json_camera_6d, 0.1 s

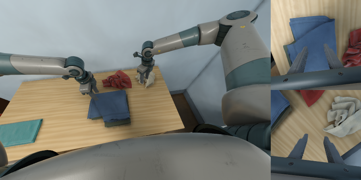R 70 -81 711, 0 54 84, 68 -62 39, 51. L -268 35 621, 0 54 84, -17 -83 53, 50. Base. Head -9 57. Camera 1525, 0 -54 -84
{"right": {"position": [0.070, -0.081, 0.711], "rotation": [-0.733, -0.573, 0.365, 0.680, -0.618, 0.394], "gripper": 0.051}, "left": {"position": [-0.268, 0.035, 0.621], "rotation": [-0.986, 0.141, -0.087, -0.166, -0.832, 0.529], "gripper": 0.050}, "base": [0.000, 0.000, 0.000], "head": [-0.151, 1.001]}

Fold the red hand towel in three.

{"right": {"position": [0.042, -0.087, 0.723], "rotation": [-0.601, -0.674, 0.430, 0.799, -0.507, 0.323], "gripper": 0.051}, "left": {"position": [-0.268, 0.035, 0.621], "rotation": [-0.986, 0.142, -0.086, -0.166, -0.832, 0.530], "gripper": 0.050}, "base": [0.000, 0.000, 0.000], "head": [-0.151, 1.000]}
